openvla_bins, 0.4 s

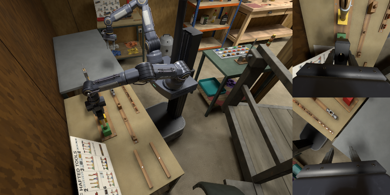R -324 -454 1305, -5 78 62, -95 -23 21, 49. L -307 102 933, 0 67 74, 90 -32 29, 38. Base. Camera 1746, -1 -67 -74

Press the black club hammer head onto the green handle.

128 128 128 128 128 128 113 127 133 134 128 127 126 65 128 128 128
